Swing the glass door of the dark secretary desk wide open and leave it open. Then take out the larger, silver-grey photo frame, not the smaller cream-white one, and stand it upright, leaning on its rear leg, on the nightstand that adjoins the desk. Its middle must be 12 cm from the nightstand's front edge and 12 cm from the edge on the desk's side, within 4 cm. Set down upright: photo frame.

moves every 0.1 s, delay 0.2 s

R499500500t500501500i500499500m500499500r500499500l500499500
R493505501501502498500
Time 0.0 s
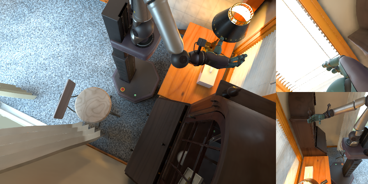C578 R599672336572522566569492428096t515488623i521606624m504606625r487607622l472604602e503627388

R483514503502504494500i500498500
R469525506503507489500t500501500m500498500r500499500l500500501
R457535508504510485500t500502501i500498501m500497500r500497500
R451542508505512483500l500499501
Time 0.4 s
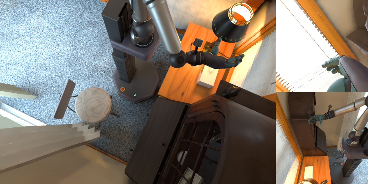C578 R595676337575517564566489426096t515489623i521603624m504605625r487605622l472603602e503627389

R448546506505513482500t500503501i500498501m500497500r500497500l500497502
R450545503504513483500i500498500l500498501
R452544500502512485500l500501499
R454542496501511487500t500504501i500498500m500499500r500498500l500498501
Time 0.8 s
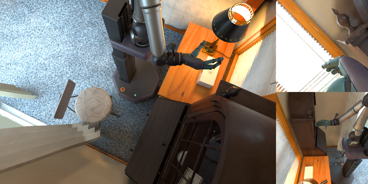C578 R579690338585498553552482416094t515492624i521601626m504602625r488602622l472601604e508627381

R455543491501510490500t500512502i500494501m500497500r500497500l500499501e529529400
R456543483500510493500t500506501i500496501m500498500r500497500e508537399
R457544474499510497500t500515502i500491502m500495501r500496500l500499501e483539408
R462540465499509503500t500499500i500499500m500498500e464530437
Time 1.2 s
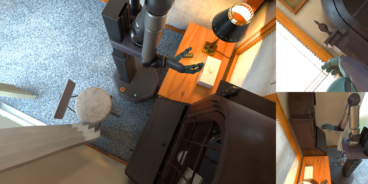C578 R564705334591487540537477410082t515501626i521596626m504599625r488599622l472598606e518634352

R469534458499509510500t500513501i500493501m500495500r500497500l500498501e457514470
R480525456499509515500t500493498i500502499m500498500e466498500
R489518457500509519500i500501499m500497500r500498500l500499500
R497511459500509520500t500491498r500498500
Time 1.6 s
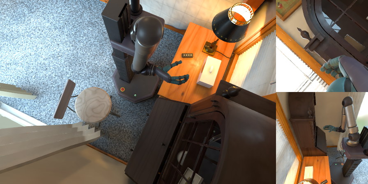C578 R555716322595495532530479407070t515508627i521591627m504595625r488596622l472596607e507641337

R502507460501509521500t500498500i500502500r500497500l500498501
R505503462501510522500t500514501i500494501m500495500
R506501463501512522500t500504500i500498500m500499500r500497500l500497501
R507500466501513521500t500513500i500493500m500496500
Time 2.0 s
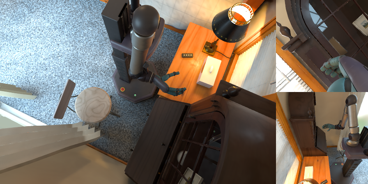C578 R555720308596517522525486404076t515502626i521594626m504593625r488593622l472595607e507635347

R508499469501514520500t500496499i500501499r500497500l500498501
R508499472500515520500t500497499i500499499l500499501
R508498474499516519500t500496499i500502499r500497500l500498501
R507498477498517518500t501512499i500495500m500496499
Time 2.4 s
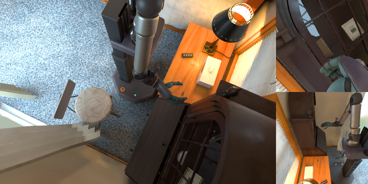C578 R557721297592539509513491401067t515507625i521590626m504589625r488590622l472592608e510630362

R507498479498518517500t500505500i500496500m500498500r500497500l500498501
R507499482497518517500t501516499i500489500m500494500l500498500
R506500484496519516500t499495500i500499500m500499500r500498500l499500500
R505501490497515513500
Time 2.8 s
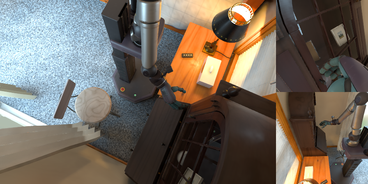C578 R560721288582556490495490401056t516514625i521584625m504586625r488587622l473589609e510628373

Rm500501500l499503499
Re505500505
R499500499
Re509500502
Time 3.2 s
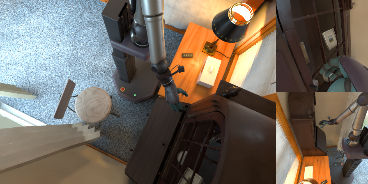C578 R561722285573565479484486402061t515509625i521585626m504585625r488586622l472587610e510627377

hold
Re510500503
hold
Re511501503
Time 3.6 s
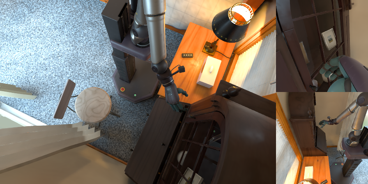C578 R561722285573565478484486402062t515509625i521585626m504585625r488586622l472587610e512627378

Re512501503
hold
Re514501504
Re516502504
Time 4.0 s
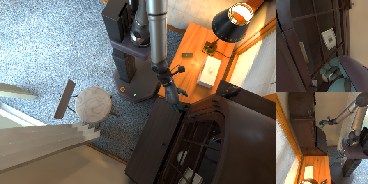C578 R561722285573565479484486402062t515509625i521585626m504585625r488586622l472587610e516627379

Re519503505
Re520503506
Re523504506
Re527506507
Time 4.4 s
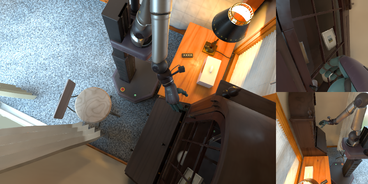C578 R561722285573565479484486402062t515509625i521585626m504585625r488586622l472587610e521628380

Re532508507
Re536510508
Re541513508
Re545517509
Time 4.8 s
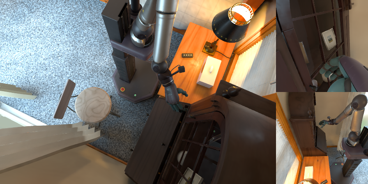C578 R561722285573565479484486402062t515509625i521585626m504585625r488586622l472587610e531630383

Re549521509
Re551525508
Re552529507
R499500499499502501500t501501500r500498500l500500499e551532510
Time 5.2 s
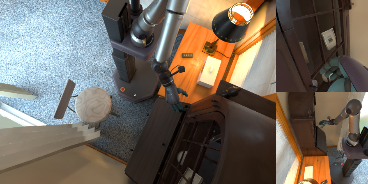C578 R561722285573565478484486402062t515509625i521585626m504585625r488586622l472587610e546637385

R500501496497507505500t501507500i500497500m500498500l500500499e545533520
R501501494495512508500t500501500i500499500m500499500r500498500l500499499e539532530
R502501495494514510500t500510500i500495500m500497500l499501499e531530534
R501500496494513508500t500498500i500499500m500499500l499502499e524526530
